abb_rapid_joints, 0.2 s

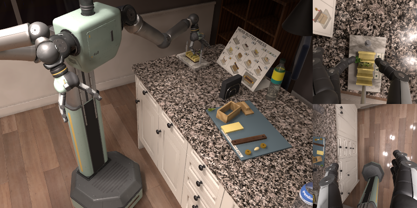R joints 40 114 -5 139 -75 26 -104, 380 -384 451, 43 8 -90, -38 -89 -26, 126, tips 0 -75 145, 23 74 147, 0 74 147, -23 74 147. L joints 22 41 93 57 -29 -104 5, 247 823 111, 30 -7 -95, -38 -92 -5, 45, tips 0 33 145, 23 -95 135, 0 -30 147, -23 -98 133. Torso joints 923. Base. Camera 1122 -934 1187, -45 63 -63, 81 58 1
T_ROB_R: MoveAbsJ [39.9,114.0,-5.2,138.8,-74.5,26.0,-104.1], vmax, fine, tool0;
T_ROB_R: g_MoveTo 126.1;
T_ROB_R: Set_thumb [0.0,-75.3,145.1];
T_ROB_R: Set_index [23.0,73.7,146.7];
T_ROB_R: Set_middle [0.0,73.7,146.7];
T_ROB_R: Set_ring [-23.0,73.7,146.7];
T_ROB_L: MoveAbsJ [22.3,41.0,92.7,57.3,-29.5,-103.9,5.0], vmax, fine, tool0;
T_ROB_L: g_MoveTo 45.2;
T_ROB_L: Set_thumb [0.0,33.4,144.6];
T_ROB_L: Set_index [23.0,-94.6,134.9];
T_ROB_L: Set_middle [0.0,-29.5,146.9];
T_ROB_L: Set_ring [-23.0,-98.3,133.0];
Set_torso [923.1];
Set_base [0.0,0.0,0.0];

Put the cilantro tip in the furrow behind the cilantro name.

T_ROB_R: Set_index [23.0,73.6,146.8];
T_ROB_R: Set_middle [0.0,73.6,146.8];
T_ROB_L: MoveAbsJ [21.0,44.2,94.0,48.9,-27.8,-101.9,3.6], vmax, fine, tool0;
T_ROB_L: g_MoveTo 30.5;
T_ROB_L: Set_thumb [0.0,31.6,144.3];
T_ROB_L: Set_index [23.0,-95.2,134.6];
T_ROB_L: Set_middle [0.0,-26.4,146.5];
T_ROB_L: Set_ring [-23.0,-98.8,132.9];
